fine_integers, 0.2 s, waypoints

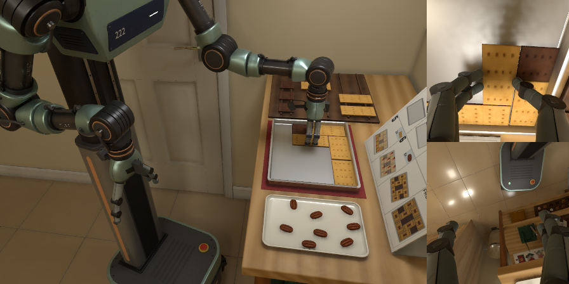R 203 -241 98, 0 0 -100, 0 100 0, 126, tips 0 -75 146, 12 74 147, -12 74 147. L 534 258 28, 0 0 -100, -27 96 0, 45, tips 0 31 146, 12 -31 146, -12 -31 146. Base. Camera 673 -659 728, -38 68 -62, 90 44 -6
20258,-24061,9778,-3,31414,-19,12610,0,-7492,14557,1151,7366,14673,-1151,7366,14673,53418,25788,2814,4325,-31083,22,4520,0,3145,14552,1152,-3081,14641,-1151,-3088,14638,0,0,0

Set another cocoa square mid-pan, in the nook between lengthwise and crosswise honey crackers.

20271,-24077,9772,-3,31415,-24,12610,0,-7487,14560,1152,7360,14675,-1152,7360,14675,53430,25840,3313,4325,-31082,32,4582,0,3177,14555,1152,-3152,14635,-1152,-3160,14632,0,17,-1
